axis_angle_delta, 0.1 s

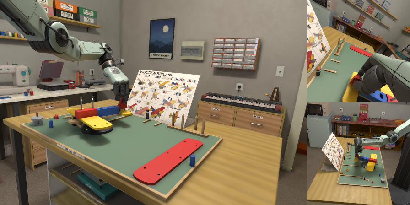R 490 -499 130, 0 -12 -99, -97 -23 3, 0, tips 19 45 148, 21 70 150, 8 54 76, -14 51 67. Base. Camera -401 -254 332, 89 -41 -22, -41 -91 5

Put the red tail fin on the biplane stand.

position: 0.0 0.0 0.0; thumb: 0.2 1.3 -0.4; index: 0.2 -1.3 -0.5; middle: 0.0 -0.1 0.1; ring: 0.0 -0.1 0.1
base: 0.0 0.0 0.0
